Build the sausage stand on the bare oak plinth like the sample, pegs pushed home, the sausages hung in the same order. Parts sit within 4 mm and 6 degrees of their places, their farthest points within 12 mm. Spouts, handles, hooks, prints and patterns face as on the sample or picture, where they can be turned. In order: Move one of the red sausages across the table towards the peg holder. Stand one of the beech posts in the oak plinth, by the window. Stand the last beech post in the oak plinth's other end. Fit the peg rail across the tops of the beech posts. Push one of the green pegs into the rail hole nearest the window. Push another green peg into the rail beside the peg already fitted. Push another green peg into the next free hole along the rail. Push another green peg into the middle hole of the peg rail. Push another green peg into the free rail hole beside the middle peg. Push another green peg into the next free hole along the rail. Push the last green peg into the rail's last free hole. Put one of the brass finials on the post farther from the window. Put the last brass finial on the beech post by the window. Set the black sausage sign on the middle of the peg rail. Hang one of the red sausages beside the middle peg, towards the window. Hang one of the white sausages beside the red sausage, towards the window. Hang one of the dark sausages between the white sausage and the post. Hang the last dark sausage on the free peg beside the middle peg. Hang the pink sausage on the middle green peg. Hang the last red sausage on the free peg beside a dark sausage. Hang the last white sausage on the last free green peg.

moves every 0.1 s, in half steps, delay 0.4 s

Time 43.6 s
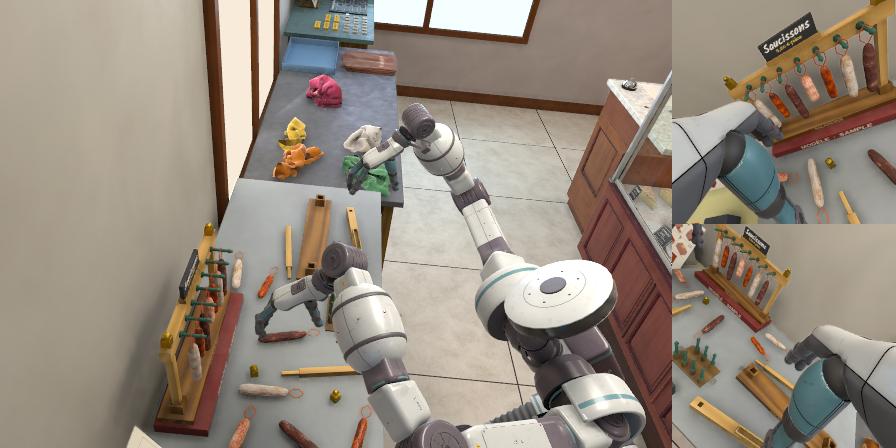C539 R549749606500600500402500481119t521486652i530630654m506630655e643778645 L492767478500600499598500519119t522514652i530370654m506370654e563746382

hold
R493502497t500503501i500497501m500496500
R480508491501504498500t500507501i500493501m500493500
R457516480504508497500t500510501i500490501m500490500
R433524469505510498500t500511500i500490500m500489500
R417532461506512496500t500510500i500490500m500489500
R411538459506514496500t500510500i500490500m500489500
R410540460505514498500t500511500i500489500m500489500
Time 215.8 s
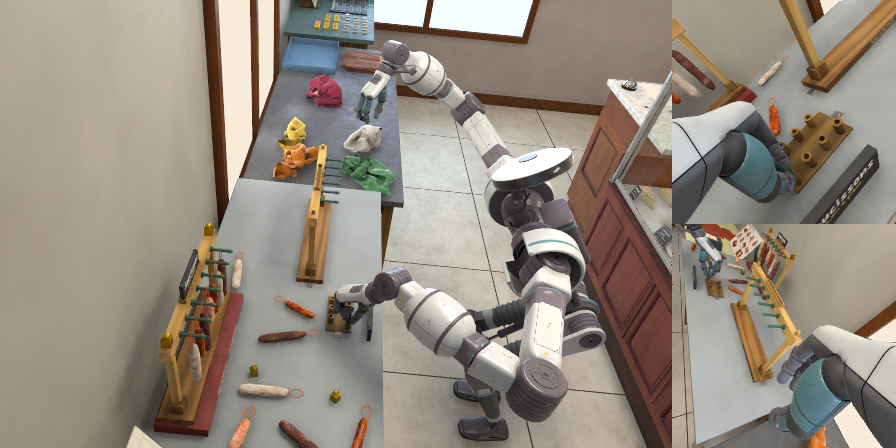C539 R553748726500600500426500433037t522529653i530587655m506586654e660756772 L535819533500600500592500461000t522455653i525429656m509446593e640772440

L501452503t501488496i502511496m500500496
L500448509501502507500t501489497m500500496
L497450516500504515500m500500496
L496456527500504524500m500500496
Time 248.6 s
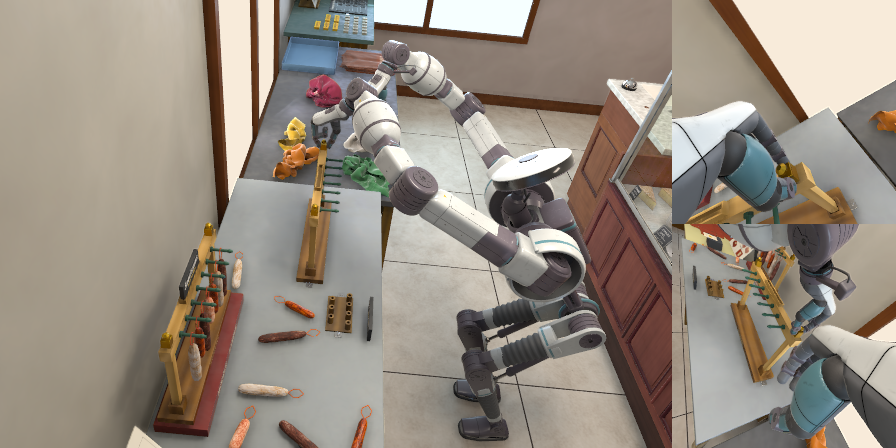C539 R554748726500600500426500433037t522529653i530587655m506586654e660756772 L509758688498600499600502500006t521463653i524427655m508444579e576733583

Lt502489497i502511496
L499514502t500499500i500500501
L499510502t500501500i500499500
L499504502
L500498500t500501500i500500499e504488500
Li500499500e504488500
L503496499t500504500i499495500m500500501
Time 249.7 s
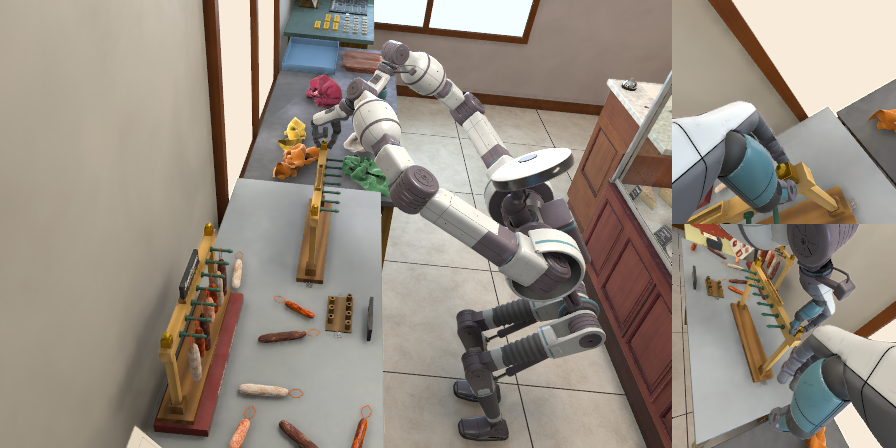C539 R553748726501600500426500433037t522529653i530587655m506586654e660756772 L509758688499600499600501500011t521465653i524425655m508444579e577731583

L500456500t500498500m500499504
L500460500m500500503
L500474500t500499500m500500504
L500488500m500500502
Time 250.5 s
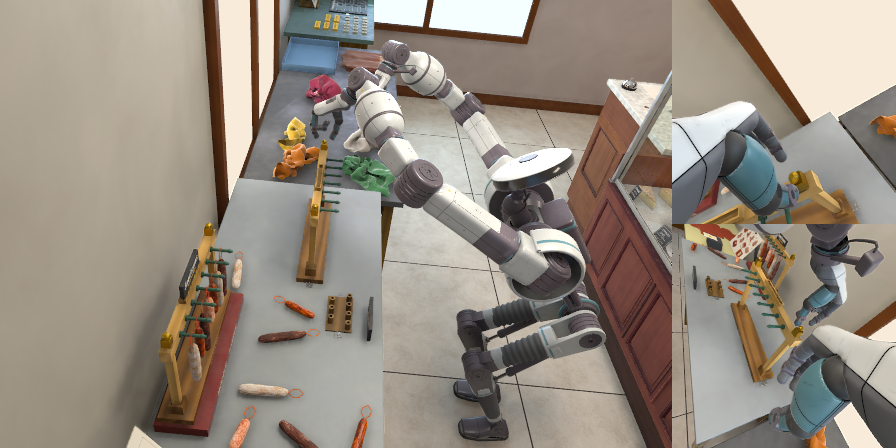C539 R554748726500600500426500433037t522529653i530587655m506586654e660756772 L510748688499600499600501500021t521471653i522413655m509446592e579728586

Lt500504501i500494501m500500504
Lt500517502i500482502m499498523
Lt500532501i501468501m497473550
Lt500536499i507465498m495434555
Lt501526497i507479497m498436536
Lt501514497i506489497m500456511
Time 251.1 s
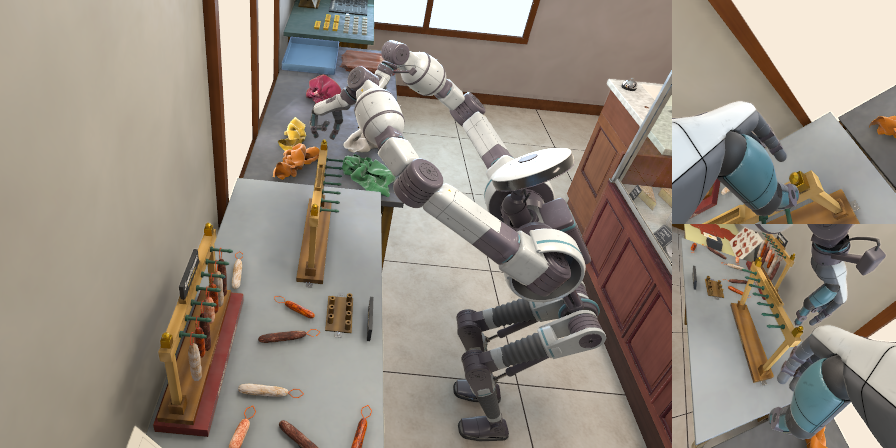C539 R554748726500600500426500433037t522529653i530587655m506586654e660756772 L510748688499600499600501500024t521472654i523410655m509446595e579728586

Lm501478500
Lt500503499m501488500
R499500502 Lt499498501i500505501m500503500
R501500512 L507502490t499494501i500509501m500511500
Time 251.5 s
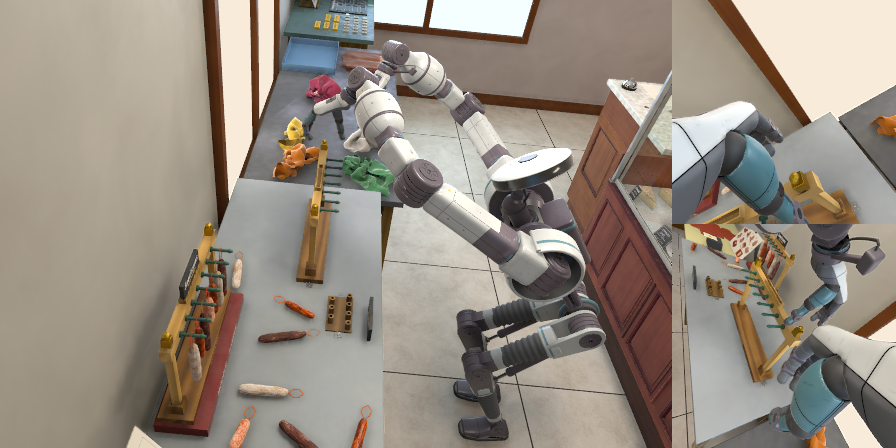C539 R553748726500600500426500433037t522529653i530587655m506586654e660756772 L510748688499600499600501500110t522510653i529374655m505385655e579728586

R503500528500502500500 L515504478t500490501i500511501m500511500
R504500553500506500500 L530504454t500488501i500511500m500509500
R506500578500506500500 L546504435t500489501i500510500m500509500e484490411
R509500595500508500500 L555506420500502500500t500494499i500511500m500510500e486488394
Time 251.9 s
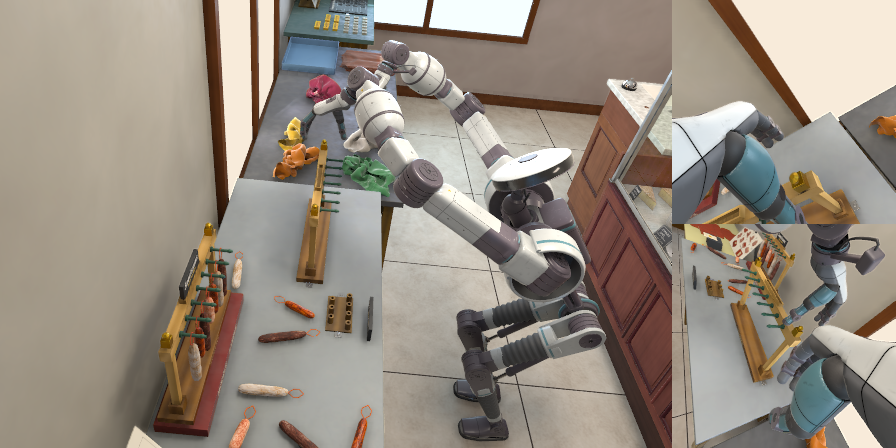C539 R553748727500600500426500433037t522529653i530587655m506586654e660756772 L510748688499600499600501500118t521513652i530374654m506375655e579728586

R509500599502508501500 L559508415t500497498i500511500m500511500e488494393
R507500598502508501500 L560508413t500495499i500511500m500511500e493498397
R505500593502508501500 L558510414t500492500i500511500m500511500e497502403
R505502571502506501500 L555512415500502496500t500490500i500511500m500511500e500504405
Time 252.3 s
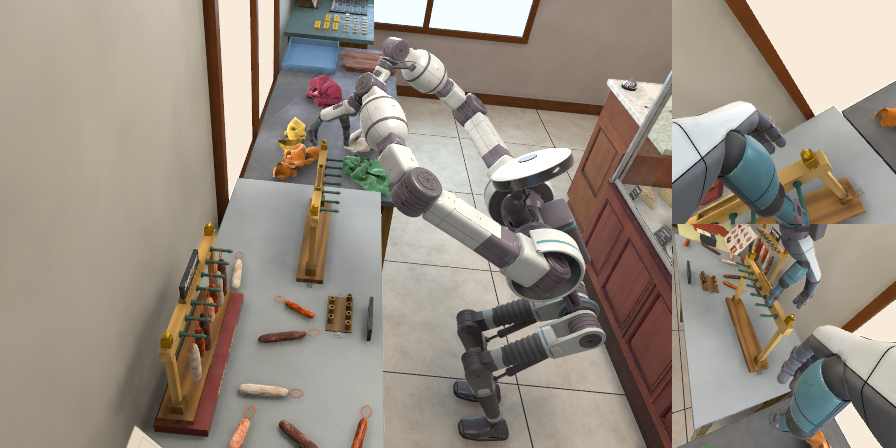C539 R554748740501600500424500435037t522529653i530587655m506586654e662757773 L517749678498600499600502500089t521498655i530388655m506388655e576727573

R503500546502504501500 L551514414t500489500i500511500m500511500
R501500521 L548516412t500489500i500511500m500511500
L544520410t500489500i500511500m500511500
L539522412t500489500i500505500m500506500e512514413
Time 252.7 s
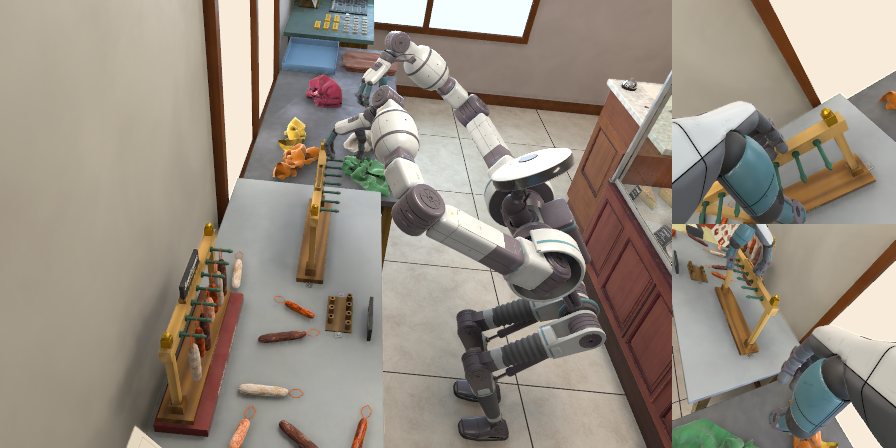C539 R556748760500600499420499440037t522529653i530587655m506586654e665759774 L529752660497600499600503499070t521492653i530402655m506402655e575726551

L534524412499502497500t500489500i500505500m500505500e516516408
L531528411t500489500e519520407
L527530409t500499500e521526408
R500500500 L521534408t501493498i500507498m500504498e524528410
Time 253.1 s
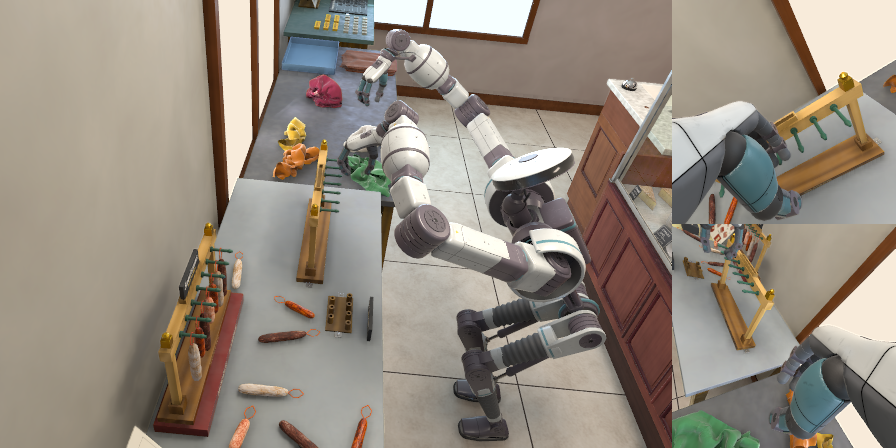C539 R556748764499600500419499441037t522529653i530587655m506586654e666759774 L539756641498600500600502498043t521479653i530416655m506415655e575729531

L516538408499502497500t500498500i501500500m500500499
L514542409t500497500i500501500m500501500
L510544408t500492499i500503500m500502500
L507546409t500499500i500498500m500499500e541540411
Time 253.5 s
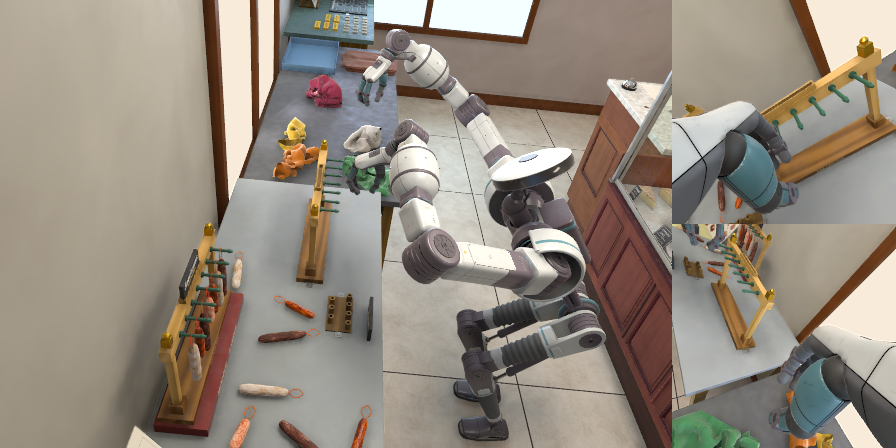C539 R556748764499600500419500441037t522529653i530587655m506586654e666759774 L545761625498600500600502497030t522469653i530419655m506419655e579733511

L506546408499502497500m500498500e549540410
L507546409e552544412
L507546409e556548414
L507546409500502500500e563546417
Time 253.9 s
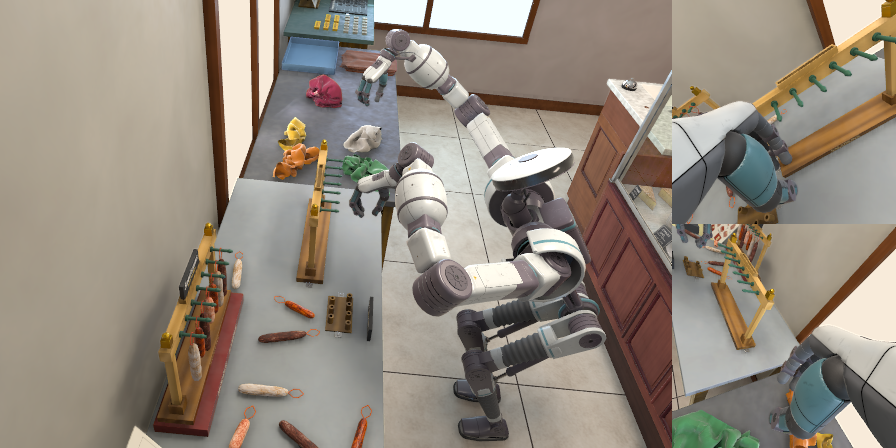C539 R556748764499600500419500441037t522529653i530587655m506586654e666759774 L548771603499600500600501496021t522463652i530423654m506421654e586742492

L506546408e571542418
L507546409
L507548409
L507546409500502500500
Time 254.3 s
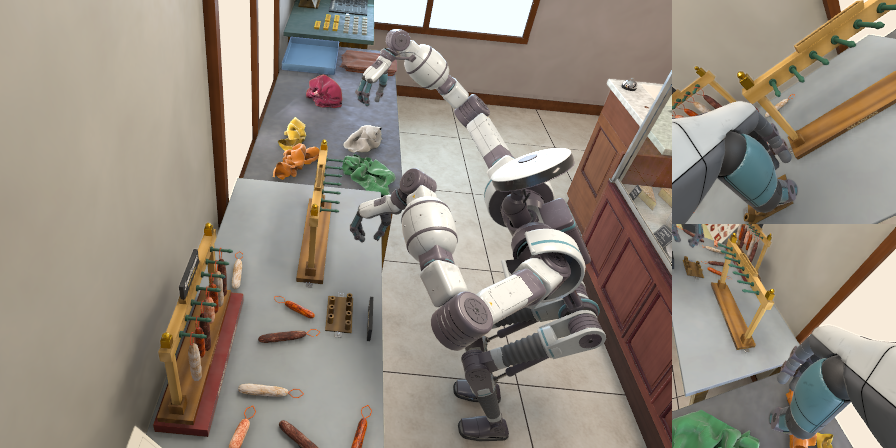C539 R556748764499600500419500441037t522529653i530587655m506586654e666759774 L549781584499600500600501495026t522465653i530419654m506419654e597751473

L507546409
L509548409501502498500e592534444
L508548411e593530448
L506548426500502500500e582526461
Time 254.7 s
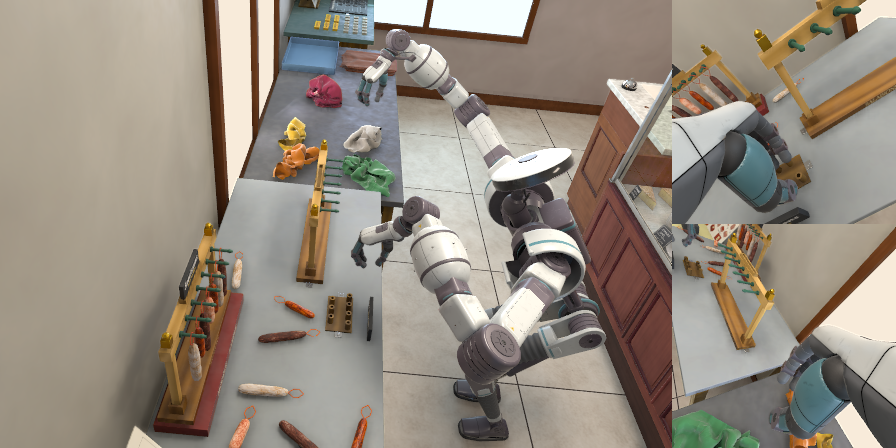C539 R556748764499600500419500441037t522529653i530587655m506586654e666759774 L551791564499600500600501494026t522465653i530419654m506419654e612761457

L506550445
L503542470
L501530489
L498516499
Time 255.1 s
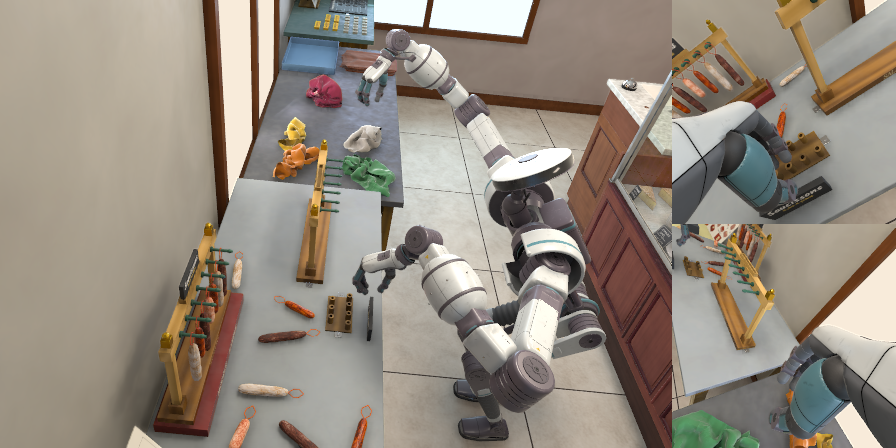C539 R556748764499600500419500441037t522529653i530587655m506586654e666759774 L552800547500600500600500492026t522465653i530419654m506419654e631769444

hold
hold
hold
L500504500
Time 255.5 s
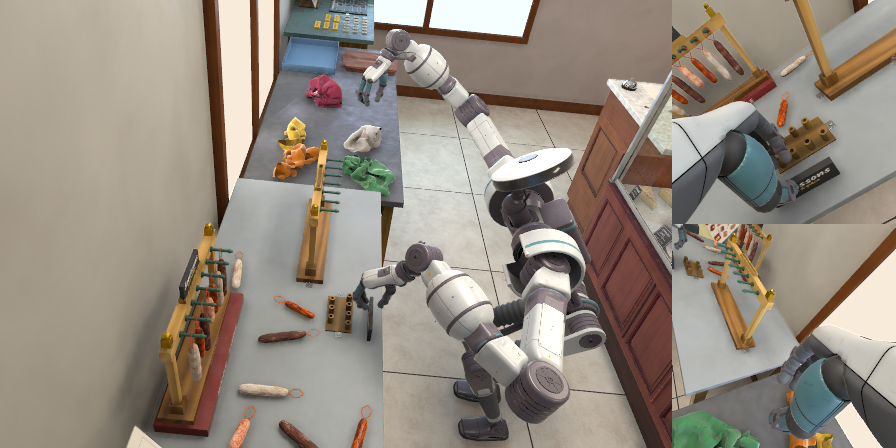C539 R556748764499600500419500441037t522529653i530587655m506586654e666759774 L553808540500600501600500492026t522465653i530419654m506419654e641773440

L500510500
L500520500
L500528500
L500536500
L502538501t500499500m500501500
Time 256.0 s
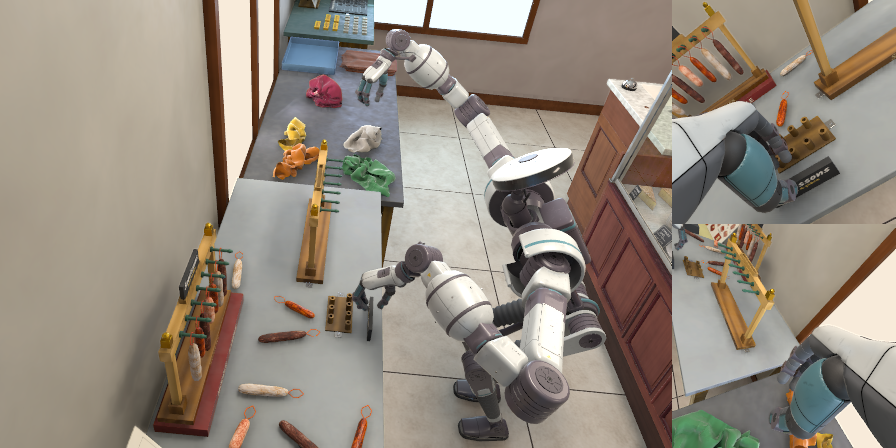C539 R556748764499600500419500441037t522529653i530587655m506586654e666759774 L553809540500600500600500492026t522465653i530419654m506419654e641773440

L502534501t500496500i500504500m500504500
L502528501
L500518500498500499500t500496500m500504500
L501510498t500497500i500504500m500504500
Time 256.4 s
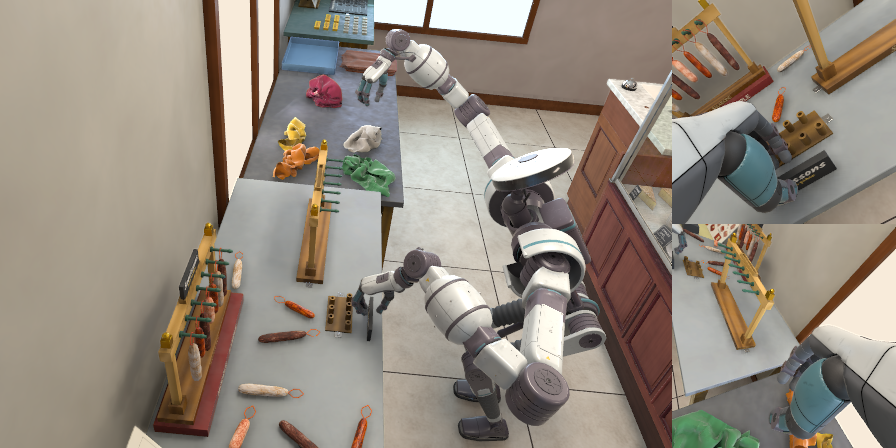C539 R556748764499600500419500441037t522529653i530587655m506586654e666759774 L553816540500600500600500492026t522465653i530419654m506419654e641775440

Lt499497500i500504500m500504500
L500500500t499497500i500504500m500504500
Lt500497500i500504500m500504500
Lt500496500i500504500m500504500
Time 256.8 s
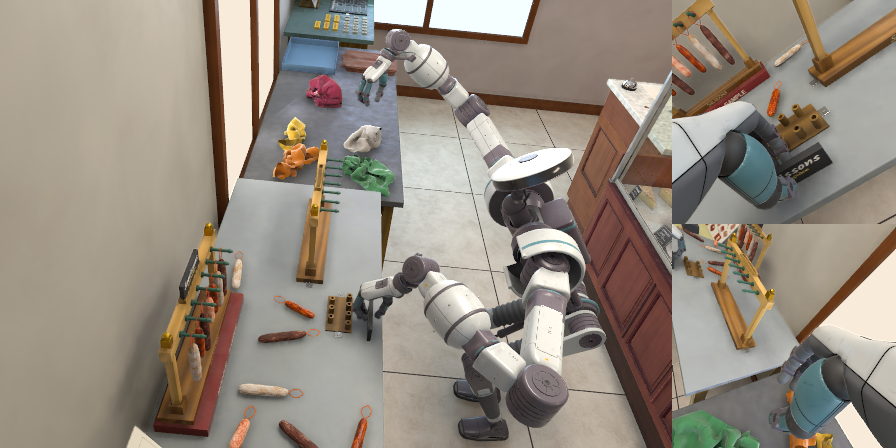C539 R556748764499600500419500441037t522529653i530587655m506586654e666759774 L553821540500600500600500492018t522461653i530423654m506423654e642776440

Lt500496500i500504500m500504500
Lt500501500i499500500m501500500
Lt500496499i499502499m500501499
Lt501491497i500505498m500502499
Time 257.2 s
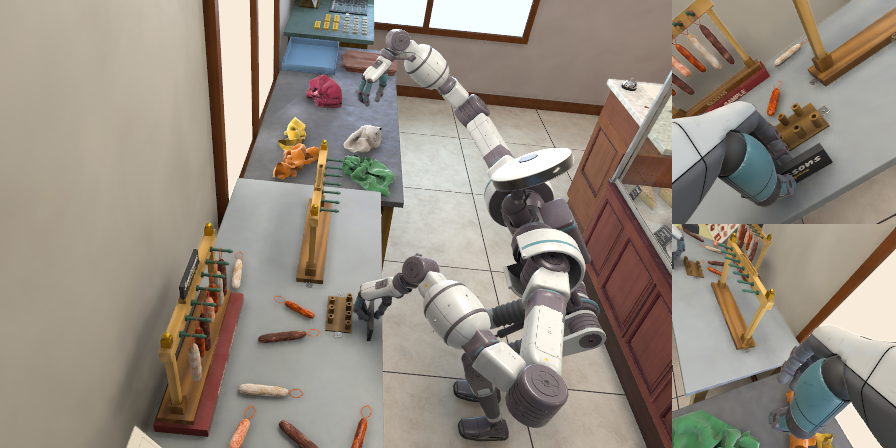C539 R556748764499600500419500441037t522529653i530587655m506586654e666759774 L553821540500600500600500492010t521458653i530427654m506428654e641776440

Lt501488496i500507497m500503498
L500492500
L500480500t501490497i500507498m500504498
L498460504
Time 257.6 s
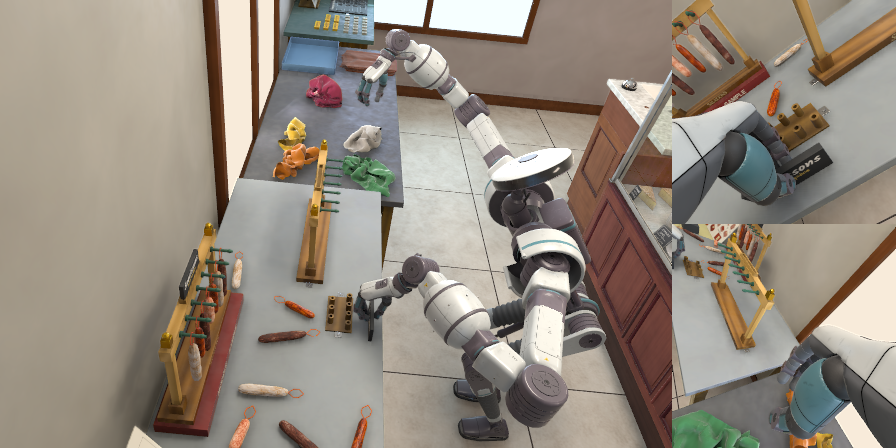C539 R556748764499600500419500441037t522529653i530587655m506586654e666759774 L553821540500600500600500492009t521458653i529428655m506428654e641776440

L498446510
Re500502500 L494434526e467474513
L490428544e445468523
L487424560e427466532
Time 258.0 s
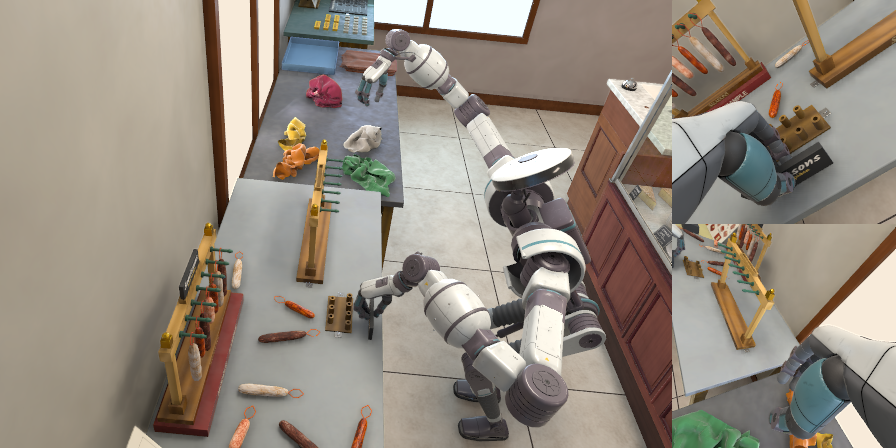C539 R556748764499600500419500441037t522529653i530587655m506586654e666759774 L553819539500600499600500492006t521456652i530429654m506429654e641776440

L488426569e420462544
L485424575e416454551
L485424575
L485424575
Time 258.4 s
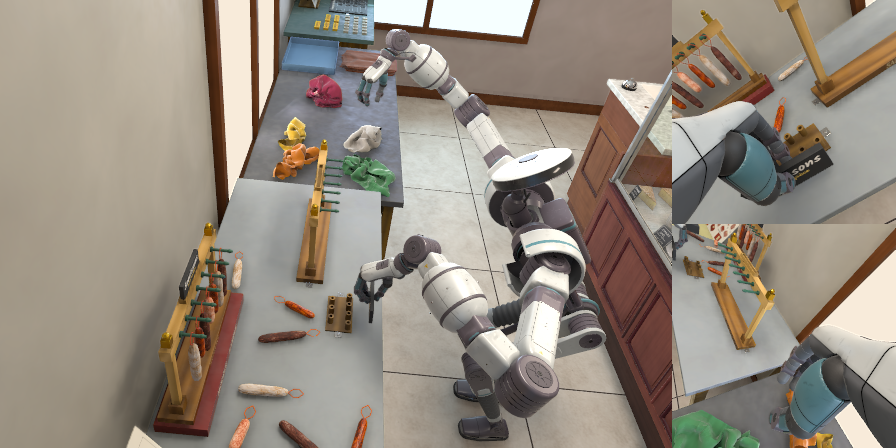C539 R556748764499600500419500441037t522529653i530587655m506586654e666759774 L552806545500600500600500492006t521456653i530429654m506429654e635771443

R500500500 L482426576502498501500
L480430577e433452564
L479430578e437446570
L479430578e441444574
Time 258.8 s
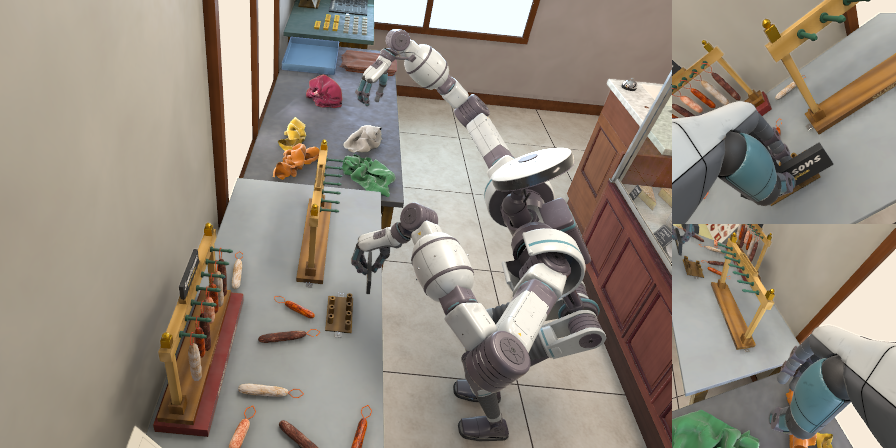C539 R556748764499600500419500441037t522529653i530587655m506586654e666759774 L549788562500600499600500492006t521456653i530429654m506429654e617763453

L476432579
L473436580
L469440580
L465444579e457454582
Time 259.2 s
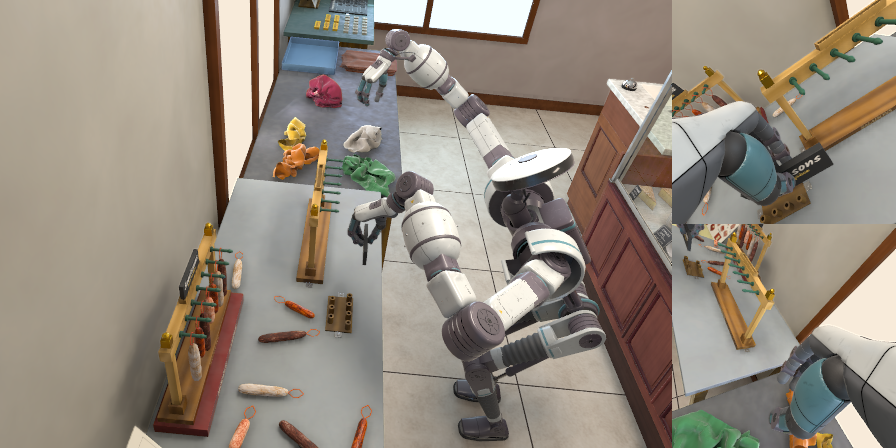C539 R556748764499600500419500441037t522529653i530587655m506586654e666759774 L545773578500600500600500493006t521456653i530429654m506429654e603752467

L461448579e461458583
L456450579500498500500e465460585
L452456579e466466588
L448460582e470468588
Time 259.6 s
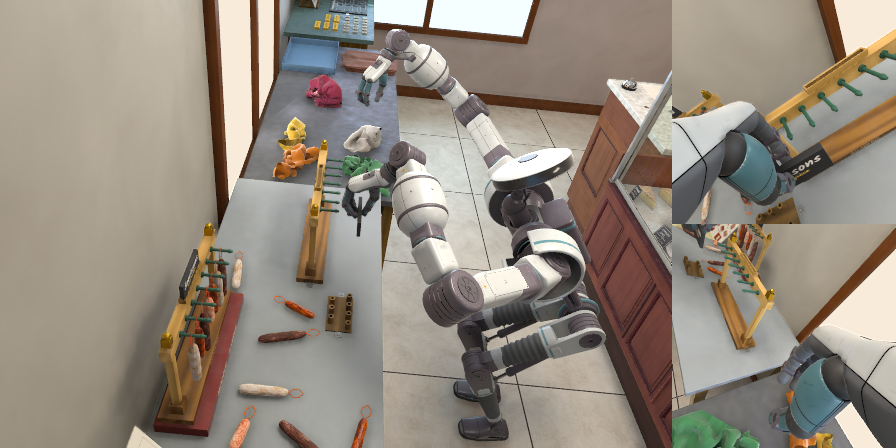C539 R556748764499600500419500441037t522529653i530587655m506586654e666759774 L539759595500600500600500493006t521456653i530429654m506429654e591742484

L445462580
L440466580
L437470579
L436476576e482482591
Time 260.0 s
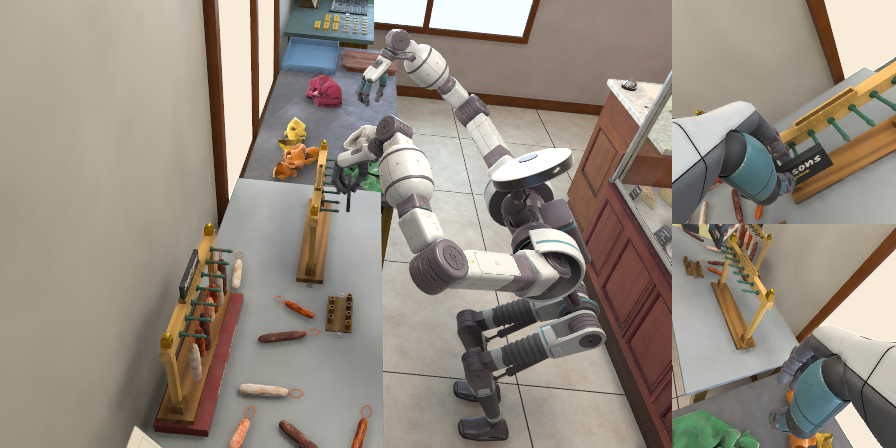C539 R556748764499600500419500441037t522529653i530587655m506586654e666759774 L529749612501600499600499494006t521456653i530429654m506429654e583734502

L438480571e486486586
L452496555e489494566
L467516538
L482522516
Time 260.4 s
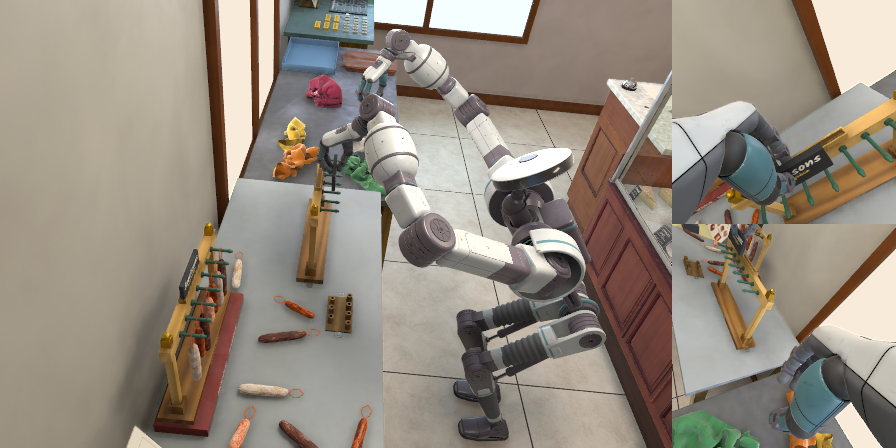C539 R556748764499600500419500441037t522529653i530587655m506586654e666759774 L517742629502600500600498494006t521456653i530429654m506429654e577729522

L492522503
hold
L503504499
hold
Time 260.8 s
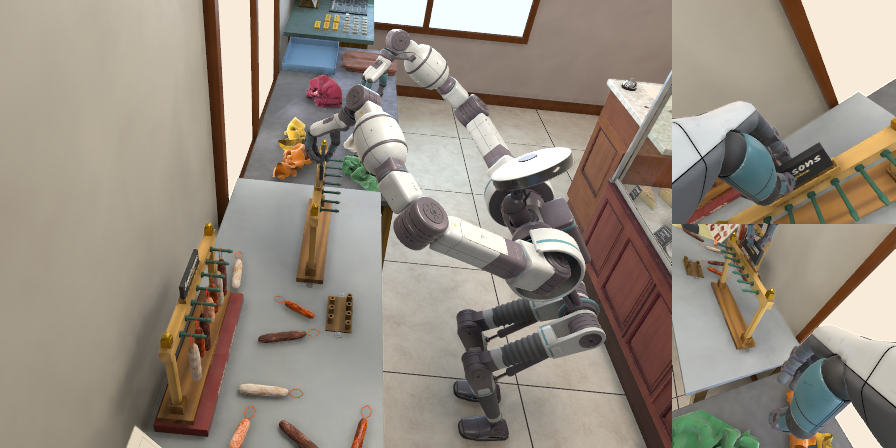C539 R556748764499600500419500441037t522529653i530587655m506586654e666759774 L508742640501600499600499494006t521456653i530429654m506429654e575727537

hold
L497500501497500501500
L497500501494500504500
L500504504491500505500
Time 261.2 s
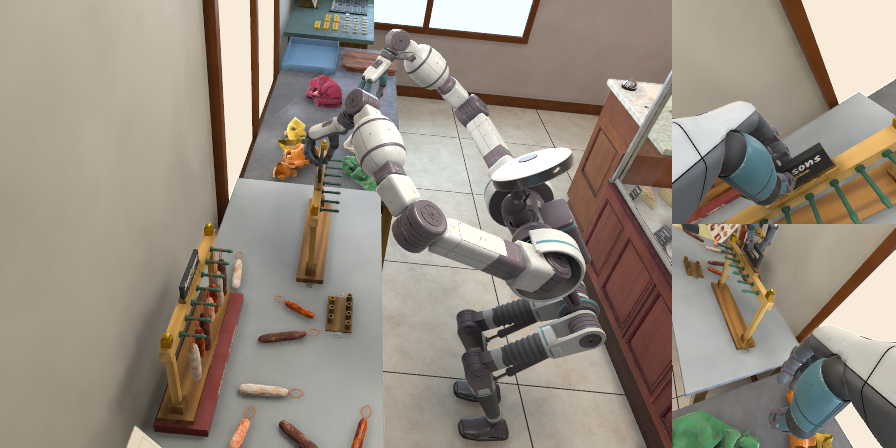C539 R556748764499600500419500441037t522529653i530587655m506586654e666759774 L508745640500600500600500494006t521456653i530429654m506429654e574729537

L502508505489500506500
L500514504
L499516502496500503500i499508497
L498516499
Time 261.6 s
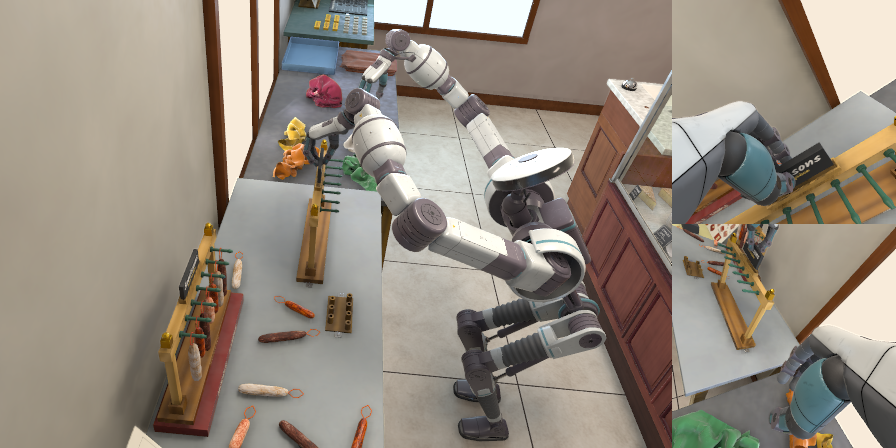C539 R556748764499600500419500441037t522529653i530587655m506586654e666759774 L507745640499600498600500494006t521456653i530429654m506429654e574729537

L500512500502500501500
L501510498507500499500
L502508496512500499500
L501506494512500499500
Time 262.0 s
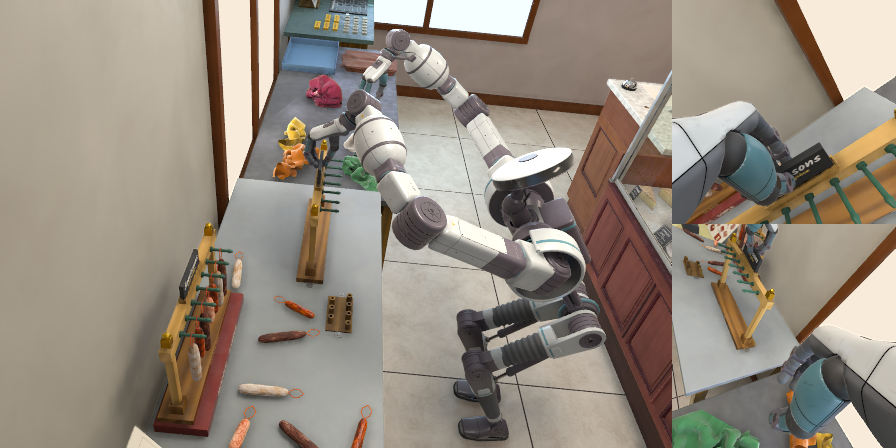C539 R556748764499600500419500441037t522529653i530587655m506586654e666759774 L507747641496600492600503494006t521456653i530429654m506429654e574728539

L500504496509500500500e500508480
L499502497505500498500
hold
L500500500500500500500
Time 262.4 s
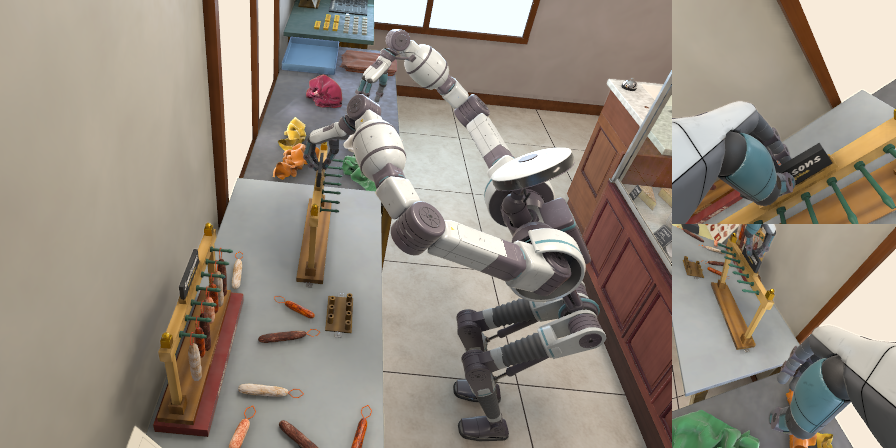C539 R556748764499600500419500441037t522529653i530587655m506586654e666759774 L507750640496600498600503494006t521456653i529429654m506429654e574731536

hold
L500500500t501488497i500509497m501504499
L500500500t502480494i500514495m501507498
L500502500t502479492i500515494
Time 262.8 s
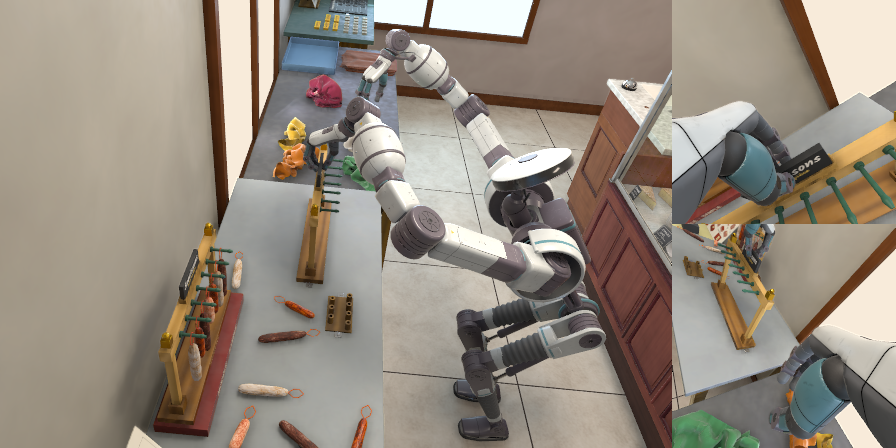C539 R556748764499600500419500441037t522529653i530587655m506586654e666759774 L507750640497600501600503494006t521456653i529429654m506429654e573732534

L499506502499500497500t502478492m500508497
L497510501i499515494
L499510502499500497500
L499508502499500497500
L499510502
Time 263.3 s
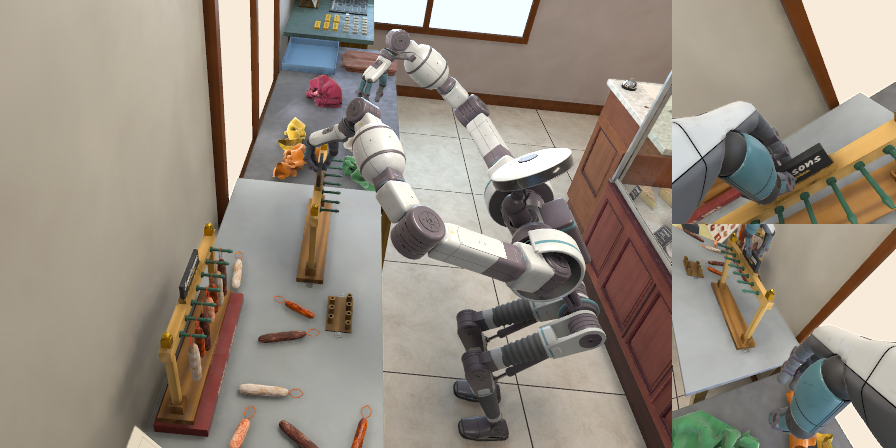C539 R556748764499600500419500441037t522529653i530587655m506586654e666759774 L507751640497600501600503494006t521456653i530430654m506429654e573732534

hold
hold
L500508500t501489496i500508497m500504498
L500506500t500499500i500501500m500501500
